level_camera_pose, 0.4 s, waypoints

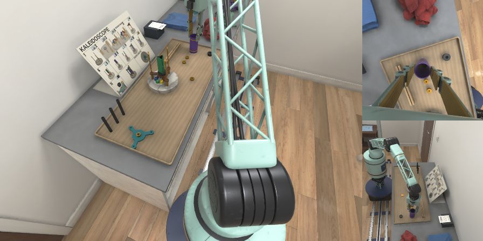R 85 598 1096, 0 100 0, 68 0 -74, 56. Base. Camera 718, 0 82 57, 100 0 0
R521649524500600500568500426056 B500500500

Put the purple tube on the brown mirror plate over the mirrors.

R519627520500600500569500428053
